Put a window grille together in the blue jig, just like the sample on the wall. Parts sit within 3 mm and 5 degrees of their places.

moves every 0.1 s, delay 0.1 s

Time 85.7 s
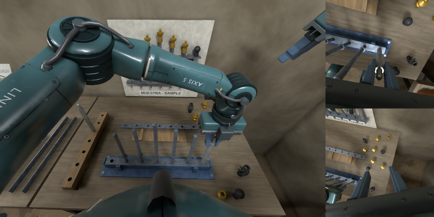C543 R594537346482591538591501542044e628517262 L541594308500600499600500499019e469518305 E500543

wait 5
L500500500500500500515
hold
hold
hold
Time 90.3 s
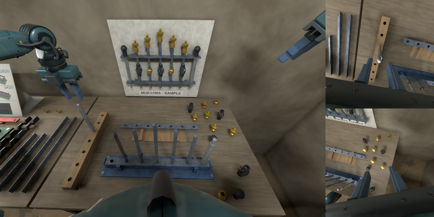C543 R594537346482591538591501542044e628517262 L413580348499600500600501498034e383523280 E500543

L499527499
L499527499
L500524499
L500519499
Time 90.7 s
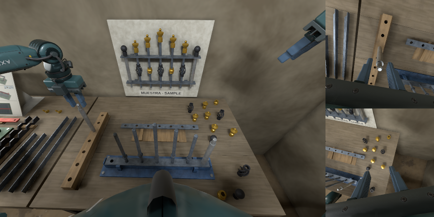C543 R594537346482591538591501542044e629517262 L412590348499600500600501499034e382527280 E500543

L500513500
L500506500
L500502500
hold
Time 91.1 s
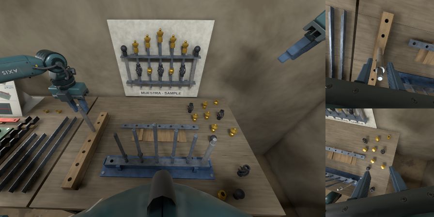C543 R594537346482591538591501542044e628517262 L412595348499600500600501498034e382528280 E500543

hold
L500500500500500500467
hold
hold
hold
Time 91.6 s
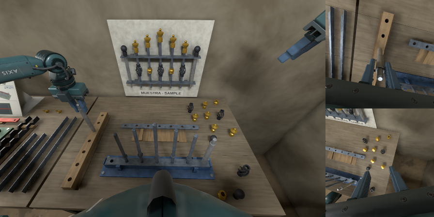C543 R594537346482591538591501542044e628517262 L412595348499600500600501498019e382528280 E500543

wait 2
L500495500
L500488500
L500475500e500488497
L501464500
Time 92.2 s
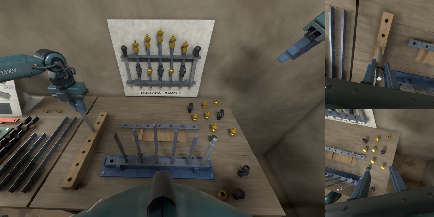C543 R594537346482591538591500542044e629517262 L412593347499600500600501499019e382526279 E500543

L506460494
L515463484
L525474474
L532489467500500499500
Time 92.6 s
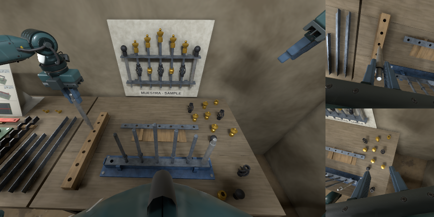C543 R594537346482591538591500542044e629517262 L416578343499600500600501498019e381521276 E500543

L535499463
L535501464
L532501466e499496497
L528501471e501494499
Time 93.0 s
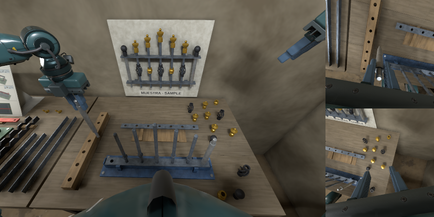C543 R594537346482591538591501542044e629517262 L431577329500600501600500498019e379521274 E500543

L522501477
L516500484
L509499491
hold
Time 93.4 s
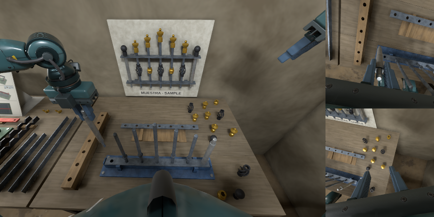C543 R594537346482591538591501542044e628517262 L439578320500600500600500498019e380519274 E500543

hold
L500499500
hold
L503498496
L507498491
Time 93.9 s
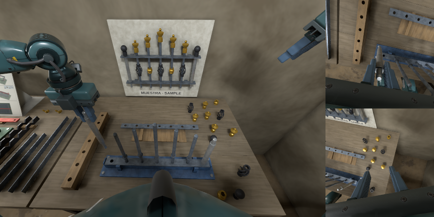C543 R594537346482591538591500542044e629517262 L440578319500600500600500499019e380519274 E500543

L513497485
L518497479499500500500
L517500479
L512505484499500501500
